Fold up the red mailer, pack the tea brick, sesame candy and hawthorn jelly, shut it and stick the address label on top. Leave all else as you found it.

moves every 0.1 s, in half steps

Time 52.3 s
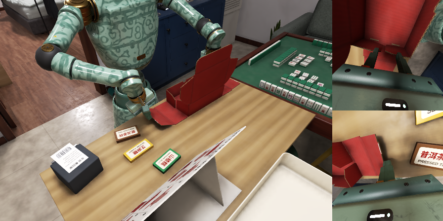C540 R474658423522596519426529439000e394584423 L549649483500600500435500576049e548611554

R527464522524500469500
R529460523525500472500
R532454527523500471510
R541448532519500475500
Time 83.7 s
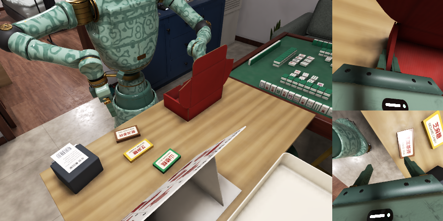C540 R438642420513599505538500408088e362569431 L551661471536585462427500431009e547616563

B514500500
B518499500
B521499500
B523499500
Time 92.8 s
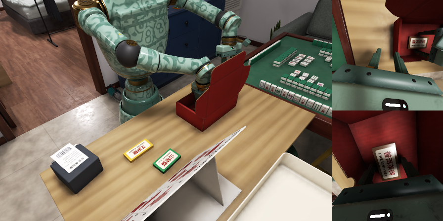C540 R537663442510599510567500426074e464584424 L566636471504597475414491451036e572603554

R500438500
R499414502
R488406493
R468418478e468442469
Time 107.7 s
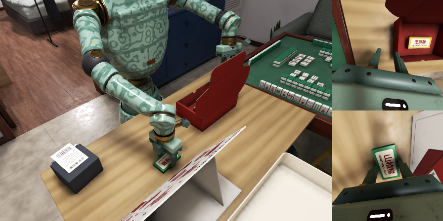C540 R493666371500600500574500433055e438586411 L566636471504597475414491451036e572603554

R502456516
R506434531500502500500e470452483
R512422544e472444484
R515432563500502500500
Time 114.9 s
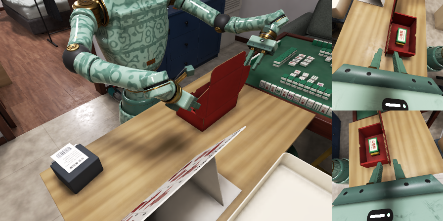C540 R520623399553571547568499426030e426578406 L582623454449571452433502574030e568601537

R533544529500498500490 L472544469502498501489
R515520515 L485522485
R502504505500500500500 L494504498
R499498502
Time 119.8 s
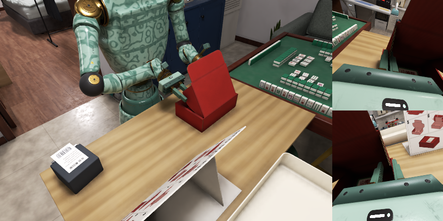C540 R515635425565525428426502433026e424611419 L559635457568524431429499430002e520644565

R439480522511494511500e454486485
R451482483519498521500e453462473
R465478466521496528500e460446470
R478474465517494531503e472438469
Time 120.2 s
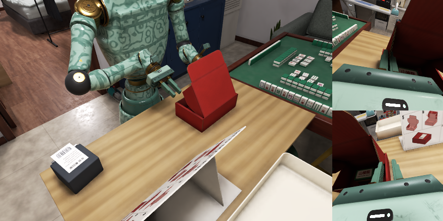C540 R504630425563542435429499430023e414604414 L559635457568524431429498430002e520644565

R492474466510490533500
R505472467503484534503
R510472467501482533500
R511472470499482532504
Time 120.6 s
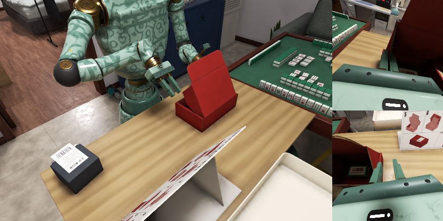C540 R504625418557560444439485422029e413591409 L559635457568524431429499430002e520644565

R511472474499482532500
R512472481502480531506
R513474486503476529500
R514476488502474527505
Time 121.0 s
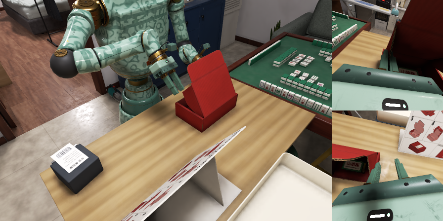C540 R507619413550573453457473414039e415581406 L559635457568524431429499430002e520644565

R513474490502476527500
R512474492502476527506
R515474491504474528500
R513474490504474528505
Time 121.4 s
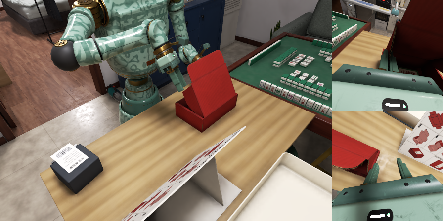C540 R510613410541583463482468407050e420574405 L559635457568524431429499430002e520644565

R512474492502474527500
R512474492502476527504
R516476498502474525500
R521480507503472523500
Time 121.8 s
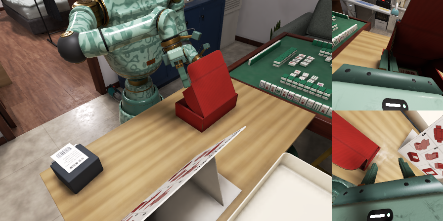C540 R513608409530591472507469405059e428568406 L559635457568524431429499430002e520644565

R529484519506472522500
R535488530507470520500
R538490538507470518500
R539490541510470517500
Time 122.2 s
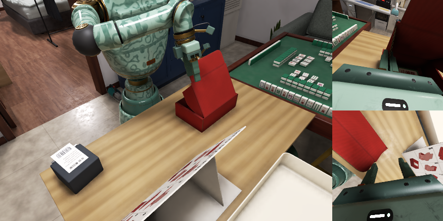C540 R521605415520597483533477408059e440564409 L559635457568524431429499430002e520644565

R539490541510468517500
R539490541508468517500
R539490541508470517500
R535494541508470517500
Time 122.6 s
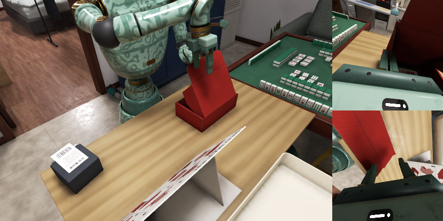C540 R530603424509599494557490418059e454561416 L559635457568524431429499430002e520644565

R522506546509474515500
R508520549508478512500
R493530538503488508500
R484534528
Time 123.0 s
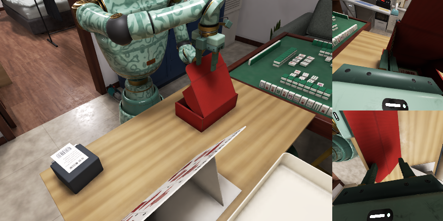C540 R532607433500600500570500429059e462562420 L559635457568523430429498430002e520644565

R483540521
R485546515
R490550509
R494548504499500497500
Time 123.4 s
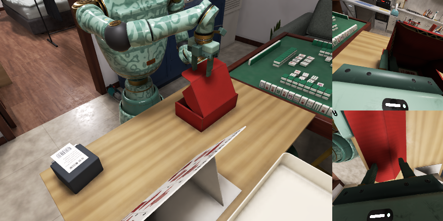C540 R529615436499600501570501429059e459567418 L559635458568523430429498430002e520644565

R501544498
R505538493500500500495
R506530492
R506522492498502499487
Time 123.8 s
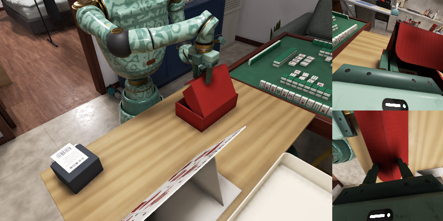C540 R530623436499600501571501429054e460572419 L559635457568524431429498430002e520644565

R506516492
R502516494
R502514496
hold
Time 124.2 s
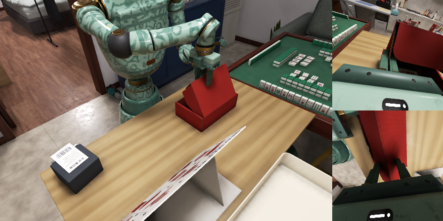C540 R531624435500600500570500429046e460573419 L559635458568524430429498430002e520644565

hold
hold
L500498500502500501524
hold
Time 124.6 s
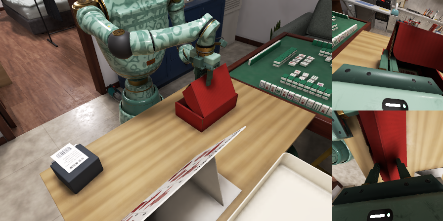C540 R531624435500600500570500429046e460573419 L559635457568524431429499430006e520644565

hold
hold
L495498507
L470488535500502500500
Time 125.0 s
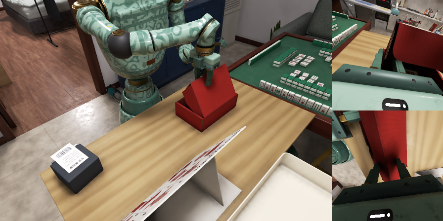C540 R531624435500600500570500429046e460573419 L558635458568524431429499430026e520644565

L452480562502504501497e478504556
L480478563511502509500e493500538
R498506499 L517482548522500520494e503500503
R493510501494504493500 L528488531526502526500
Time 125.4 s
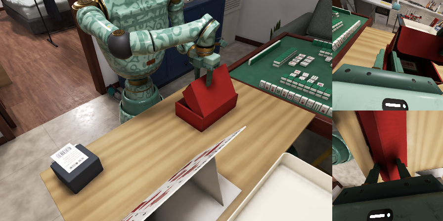C540 R531625435500600500570500429046e460574419 L554631470564535432428499431020e517644573

R487516505488506488500 L523492518525506528496
R482520507483504484500 L516494504522506529500
R481524509480504481500 L512496497522506529496
R483528510476502479500 L508496492522508529500
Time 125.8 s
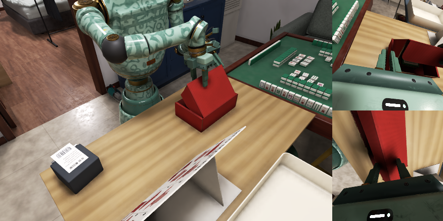C540 R528628437512599488567483428046e455577416 L558630473550560438425494434012e516644559

R485530511476500479500 L506498492522510531497
R487532510476500479500 L507498490522510531500
R487530510478502480500 L504498491519508527500e491474409
R491518505488502488500 L500498494513504516500e522484464
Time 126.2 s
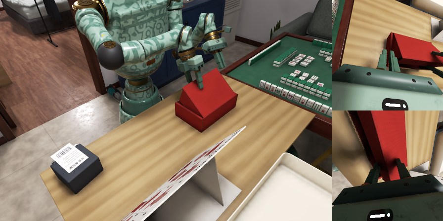C540 R525634440527592470562460433046e451582415 L559629470530578445422486439008e513640539

Le558494518
L501500503502500501500e575496545
R499502497500500500500 L499502502e581492549
L497502501e586484549
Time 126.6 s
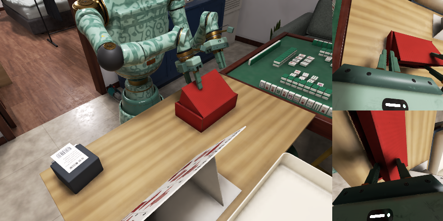C540 R525635440529591469562458433046e450582415 L560629470528580447422486438008e528638545

Le586476549
L499502502e583466544
L499502502499502502500e582460541
L500500500501502503503e580452536
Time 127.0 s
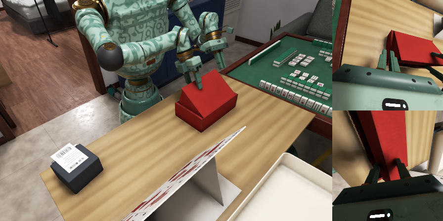C540 R525635440529591469562458434046e450582415 L560629470528580446422486438008e547632555

R497512501491502492500 L501500498508504512503e570446514
R494524504481502483500 L500500494516506524489
R493528506480500481500e491538505 L499500487518508529500
R494526504483500484500 L494500482519508532500
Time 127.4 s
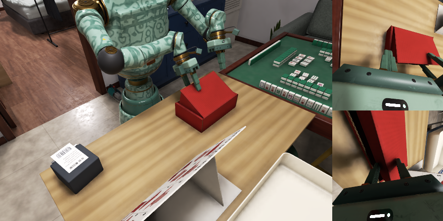C540 R524639441537584460557445439046e449587415 L560629469514587454423480440000e558622553

R495520502488500488500 L483506473521506533500
R497512503491500492500 L472512464519504532500
R497506501 L466514457519502532500
L464514457520502530500
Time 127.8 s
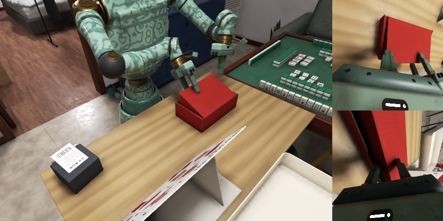C540 R523642442543578454553437443046e449591416 L554632461489594468427471438000e560615542

L468512463516502524500
R498500499501500498500 L477510473512502518500
L487506486506500511500
hold
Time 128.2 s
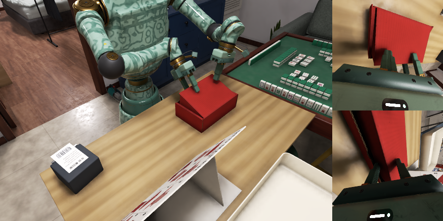C540 R523642442543578454553437443046e448591416 L549634455475594477431466436000e559612533

R500502500
hold
R500500500500500500512
L496508498
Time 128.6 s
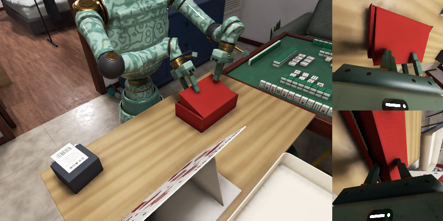C540 R523642442543578454553437443059e448591416 L549634455475594477431466436000e559612533

L491520496500498500500
R492488508 L491518496
R482470516500500500496 L494510498
R460456513496500498500 L497510501e488514502
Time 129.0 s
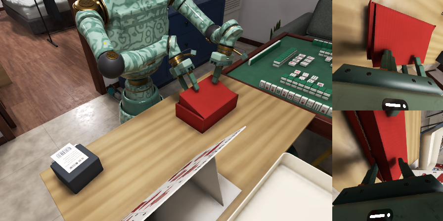C540 R521639443543578454553437443054e449589416 L548637454475594477432466435000e557614533

R437452500493502495494 L495518502
R438468463491502492500 L494524504
R452484423487502490494 L494524504
R455494407486502487500 L492524508
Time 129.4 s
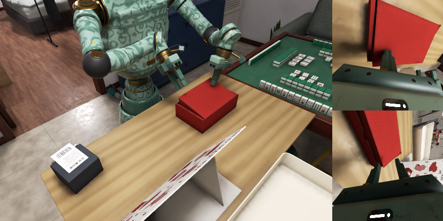C540 R509632436547572448548430447042e436586410 L547641455475594477432466436000e555617534

R448496407486502487496 L489526511
R442496412487502490500e387480485 L488524512
R437498419491500492500e387476496 L491520511
R432500424493500495500e384476503 L494518508
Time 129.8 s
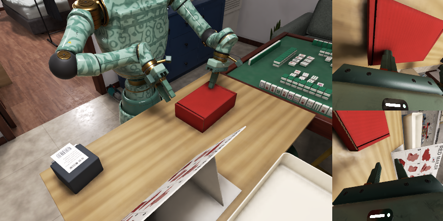C540 R497631416552563442542422453038e410583407 L545646457475594477432466436000e553620537

R426504429e386474513 L497518503500500500500
R420504433499500497500e385472525 L499514502
R415506438499500497500
R414506446498502499500 L499514502
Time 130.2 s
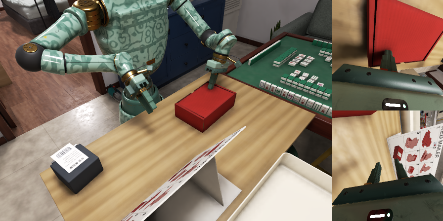C540 R479632401553560441540420455038e384577412 L544648457475594476432465436000e552621538

R411506454498502499500
R407506458498500499500 L499510502
R403506461498500499500 L499506502
R402506469 L499504502
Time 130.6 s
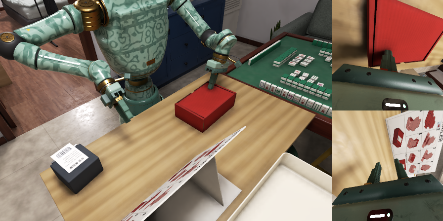C540 R458634391553559440539419456038e363571425 L544647457475594476432466436000e553621538

R402504476499500497500
R399504483
R398506489498500499500e444478581
R396506493
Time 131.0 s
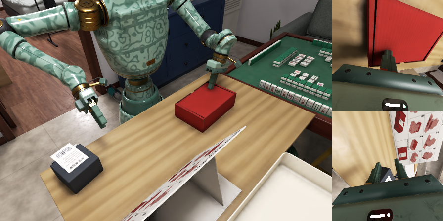C540 R436635387554558439539419457038e348565442 L544647457475594476432466436000e553621538

R399504498
R399506498500500500500
R401504493499500497500
R405504479
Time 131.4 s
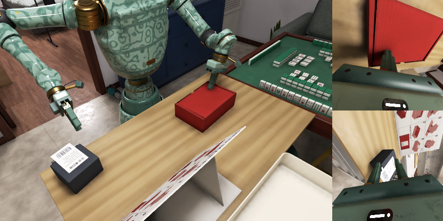C540 R413636386555557439538418457038e341562460 L544647457475594476432466436000e552621538

R408506461
R426504460498500499500
R448502469
R470500483
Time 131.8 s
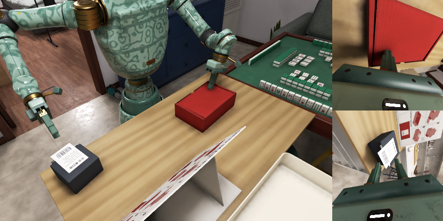C540 R396637378555556438537417458038e339565465 L544647457475594476432466436000e552621538

hold
hold
R502500501
hold
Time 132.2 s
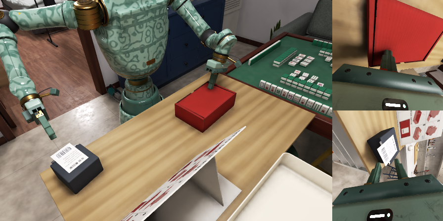C540 R395637378555556438537417458038e339565466 L544647457475594476432466436000e552621538

R505504498 L499500502
R515516491 L499488502
R526530480 L503476499501504498500
R536542467 L508470492499516493500
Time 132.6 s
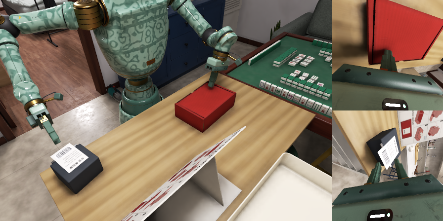C540 R399642374555556438537417458038e340569462 L545644457476594477429467438000e554619537

R537538464500500500494 L511472489498524490500
R522514479 L514474488498526490500e506482476
R506496496 L514474488498526488500e504482476
L513474490498528488500e506478476
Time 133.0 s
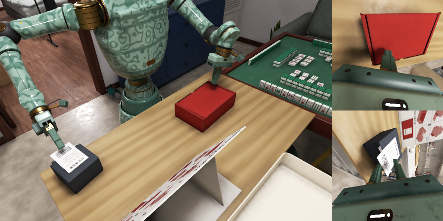C540 R403645370555556438537417458032e342573455 L548638454479596480415472454000e556615532

L513476490498526490500
L510482491497520492500
L507488494498512495500
R500498500
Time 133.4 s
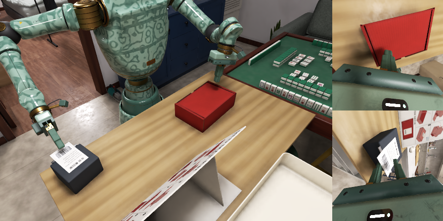C540 R403645370555556438537417458032e342573455 L550635452482596481409476466000e557611529

L500498500
hold
R499500502500502500468
hold
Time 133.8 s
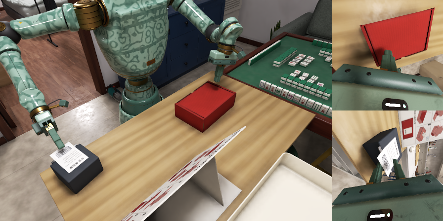C540 R403645370555556438537417458015e342573455 L550635452482596481409476466000e557611529

hold
hold
hold
hold
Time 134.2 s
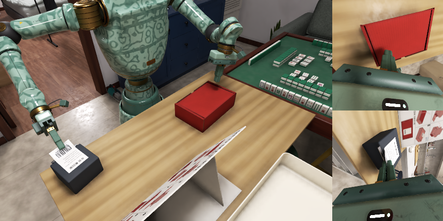C540 R404645370555555437538417459002e342573455 L550635452482596481409476466000e557611529

R493478506
R489452511502502496500
R492422514491500490500
R500404515481500483500 L499498502501502498500
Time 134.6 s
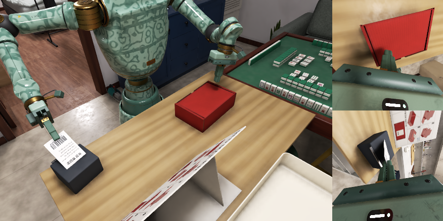C540 R402632372557550435533413463000e340568460 L550635452482597481409476466000e557611529

R532422527483500484500 L501498498499506497500
R571452539488502488500 L500498496499510497500
R593476537492502492500 L499498493497516497500
R601490528497502497500 L499498491495522496500
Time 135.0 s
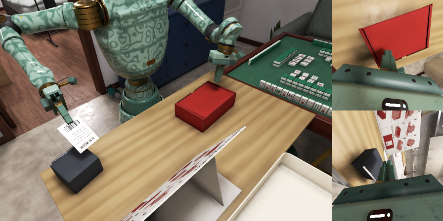C540 R418623380559540430526409469000e339570466 L550634451482597482405478476000e556611528

R605498514 L498498488498524495500
R607500504500502500500 L500496489498524495500
R607500504 L500496489495522496500
R606498510498502499500 L500498489495522496500e487502486
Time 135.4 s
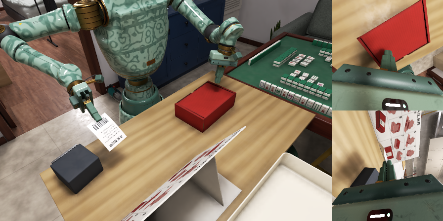C540 R442623381558540430526408469000e346573447 L550634449482597482402481494000e555610525

R606496517498502499500e574490388 L498498490498524495500e485500485
R606498521500502500500 L498496490498524495500
R607500530500502500500 L500496489496522494500
R602498537498504499500 L499498491496524494500
